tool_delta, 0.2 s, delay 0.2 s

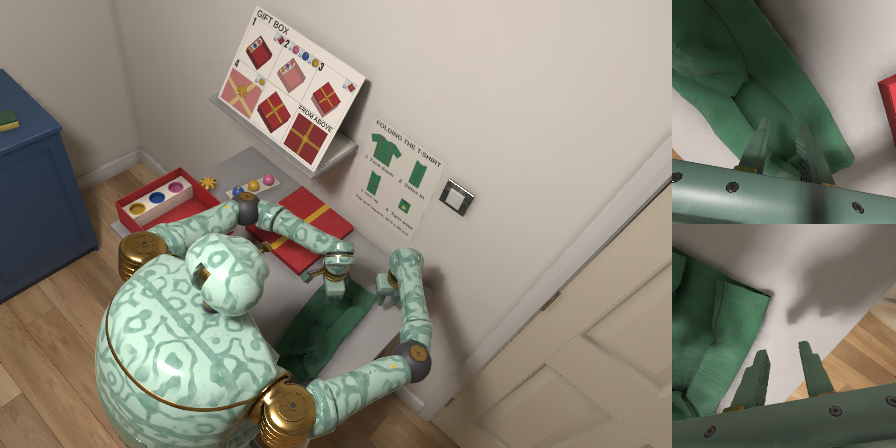R 363 1244 742, 0 100 0, 99 0 10, 33. L 180 1232 738, 0 100 -1, -13 1 99, 28. Base. Camera 2097, 13 77 63, 99 -16 0

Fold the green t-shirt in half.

R507500501500501484503 L493523501500500465500 B500500500
